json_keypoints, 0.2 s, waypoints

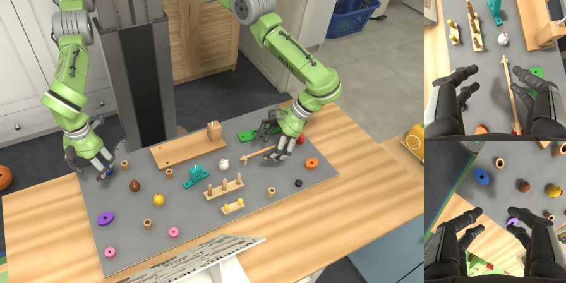R 503 -296 129, 0 0 -100, 73 68 0, 44, tips 18 -30 146, 18 30 146, -18 29 147, -18 -29 147. L 619 193 107, -12 -47 -87, -98 19 3, 60, tips 18 38 147, 18 -38 146, -18 -38 146, -18 38 147. Base. Camera 1131 -249 869, -59 30 -75, 43 90 2
{"right": {"points": [503.8, -296.3, 249.1, 480.0, -317.8, 129.1, 526.5, -274.4, 129.0], "thumb": [18.4, -29.6, 146.4], "index": [18.4, 30.0, 146.4], "middle": [-18.4, 29.5, 146.6], "ring": [-18.4, -29.5, 146.6]}, "left": {"points": [632.9, 249.6, 212.0, 579.5, 200.4, 108.5, 657.7, 184.9, 106.2], "thumb": [18.4, 37.9, 146.7], "index": [18.4, -37.9, 146.5], "middle": [-18.4, -37.8, 146.2], "ring": [-18.4, 37.6, 146.6]}, "base": [0.0, 0.0, 0.000]}

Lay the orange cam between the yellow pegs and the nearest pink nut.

{"right": {"points": [503.6, -296.4, 249.1, 480.1, -317.7, 129.2, 526.3, -274.6, 129.1], "thumb": [18.4, -29.5, 146.4], "index": [18.4, 30.0, 146.3], "middle": [-18.4, 29.6, 146.6]}, "left": {"points": [627.2, 272.6, 210.1, 589.0, 208.2, 108.2, 668.7, 212.7, 106.8], "thumb": [18.4, 38.0, 146.7], "index": [18.4, -38.4, 146.1], "middle": [-18.4, -38.5, 146.3], "ring": [-18.4, 38.4, 146.6]}}
